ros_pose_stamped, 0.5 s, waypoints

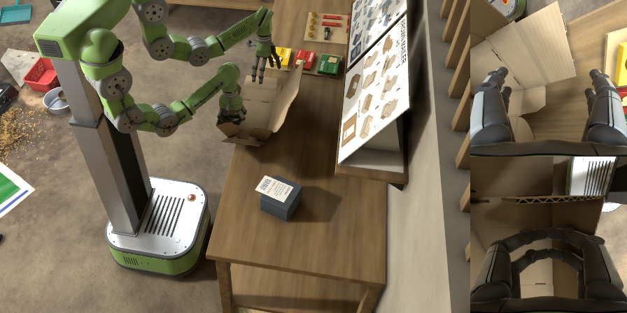R 377 141 830, 2 0 -100, -100 0 -2, 0, tips 18 -8 131, 18 4 131, -18 5 131, -18 -7 131. L 472 421 870, 10 -19 -98, 40 91 -14, 126, tips 18 74 147, 18 -73 147, -18 -74 147, -18 74 146. Base. Camera 740 -1252 2286, -16 63 -76, 98 21 -4
right_pose: {position: {x: 0.3775, y: 0.1409, z: 0.8297}, orientation: {x: -0.708, y: 0.706, z: -0.006, w: 0.005}}
right_gripper: {position: 0.0000}
right_thumb: {thumb_x: 0.0184, thumb_y: -0.0080, thumb_z: 0.1306}
right_index: {index_x: 0.0184, index_y: 0.0045, index_z: 0.1305}
right_middle: {middle_x: -0.0184, middle_y: 0.0054, middle_z: 0.1311}
right_ring: {ring_x: -0.0184, ring_y: -0.0066, ring_z: 0.1309}
left_pose: {position: {x: 0.4716, y: 0.4207, z: 0.8697}, orientation: {x: 0.197, y: 0.974, z: -0.084, w: 0.066}}
left_gripper: {position: 0.1261}
left_thumb: {thumb_x: 0.0183, thumb_y: 0.0738, thumb_z: 0.1470}
left_index: {index_x: 0.0184, index_y: -0.0730, index_z: 0.1469}
left_middle: {middle_x: -0.0184, middle_y: -0.0742, middle_z: 0.1466}
left_ring: {ring_x: -0.0184, ring_y: 0.0743, ring_z: 0.1463}
base: {forward: 0.0000, left: 0.0000, turn_left: 0.000}

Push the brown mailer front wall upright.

right_pose: {position: {x: 0.3776, y: 0.1402, z: 0.8291}, orientation: {x: -0.708, y: 0.706, z: -0.006, w: 0.004}}
right_gripper: {position: 0.0005}
right_thumb: {thumb_x: 0.0184, thumb_y: -0.0070, thumb_z: 0.1296}
right_index: {index_x: 0.0184, index_y: 0.0005, index_z: 0.1283}
right_middle: {middle_x: -0.0184, middle_y: 0.0020, middle_z: 0.1291}
right_ring: {ring_x: -0.0184, ring_y: -0.0036, ring_z: 0.1290}
left_pose: {position: {x: 0.4538, y: 0.4336, z: 0.8492}, orientation: {x: 0.485, y: 0.848, z: -0.141, w: 0.160}}
left_thumb: {thumb_x: 0.0183, thumb_y: 0.0732, thumb_z: 0.1471}
left_index: {index_x: 0.0184, index_y: -0.0737, index_z: 0.1466}
left_middle: {middle_x: -0.0184, middle_y: -0.0740, middle_z: 0.1467}
left_ring: {ring_x: -0.0184, ring_y: 0.0741, ring_z: 0.1464}
base: {forward: 0.0001, left: 0.0001, turn_left: 0.000}
